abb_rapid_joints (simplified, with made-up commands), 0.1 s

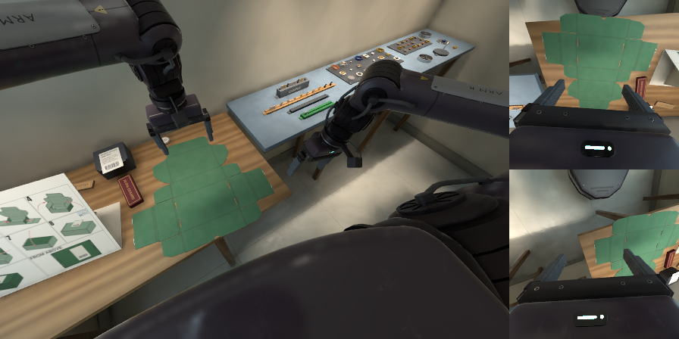R joints 22 95 -26 127 -71 11 127, 361 -313 215, 9 27 -96, -1 96 27, 110. L joints 117 4 -110 78 -78 30 162, 512 -13 313, 0 0 -100, 0 100 0, 110. Torso joints 795. Base. Camera 121 -33 695, 52 -23 -82, -41 -91 0
T_ROB_R: MoveAbsJ [22.1,94.7,-25.9,127.4,-70.8,10.9,127.2], v10, fine, tool0;
T_ROB_R: g_MoveTo 110.0;
T_ROB_L: MoveAbsJ [117.3,4.2,-110.3,77.7,-78.4,30.3,161.7], v10, fine, tool0;
T_ROB_L: g_MoveTo 110.0;
Set_torso [795.1];
Set_base [0.0,0.0,0.0];

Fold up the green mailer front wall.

T_ROB_R: MoveAbsJ [32.4,85.7,-37.5,128.1,-71.6,6.1,125.1], v500, fine, tool0;
T_ROB_L: MoveAbsJ [117.2,4.3,-110.3,77.8,-78.3,30.2,161.7], v10, fine, tool0;
Set_torso [796.0];
